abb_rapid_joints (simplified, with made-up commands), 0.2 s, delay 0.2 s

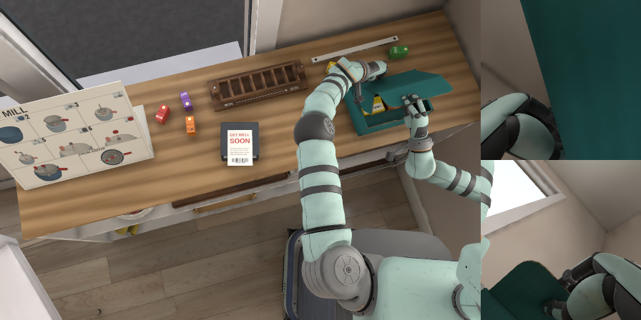R joints 41 29 -64 99 -67 -70 136, 531 -6 224, 94 33 -9, 9 2 100, 0, tips 14 31 104, 22 42 105, 4 43 104. L joints 89 29 -113 50 9 27 79, 656 33 100, 18 -29 -94, -49 80 -34, 4, tips 13 -30 105, 18 -47 105, 3 -47 105. Torso joints 272. Base. Camera 87 424 1172, 24 2 -97, 7 -100 0
T_ROB_R: MoveAbsJ [41.5,29.0,-63.6,98.8,-66.6,-69.6,135.5], v10, fine, tool0;
T_ROB_R: g_MoveTo 0.0;
T_ROB_R: Set_thumb [14.2,30.8,104.3];
T_ROB_R: Set_index [22.3,41.7,105.3];
T_ROB_R: Set_middle [3.7,42.8,103.9];
T_ROB_L: MoveAbsJ [89.3,29.4,-112.6,49.8,9.3,26.9,79.1], v10, fine, tool0;
T_ROB_L: g_MoveTo 4.3;
T_ROB_L: Set_thumb [12.8,-30.2,104.6];
T_ROB_L: Set_index [18.0,-47.2,105.5];
T_ROB_L: Set_middle [3.3,-47.1,105.1];
Set_torso [272.1];
Set_base [0.0,0.0,0.0];

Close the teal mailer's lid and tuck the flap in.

T_ROB_R: MoveAbsJ [40.2,23.6,-65.0,84.3,-82.9,-81.1,155.6], v300, fine, tool0;
T_ROB_R: Set_thumb [14.9,50.5,96.4];
T_ROB_R: Set_index [15.9,28.6,99.2];
T_ROB_R: Set_middle [3.9,39.2,102.1];
T_ROB_L: MoveAbsJ [90.1,30.7,-112.4,52.7,9.8,25.2,79.6], v60, fine, tool0;
T_ROB_L: g_MoveTo 4.9;
T_ROB_L: Set_thumb [14.8,-30.2,104.6];
T_ROB_L: Set_index [17.5,-47.6,105.4];
T_ROB_L: Set_middle [3.4,-47.3,105.2];
Set_base [0.1,-0.1,0.0];
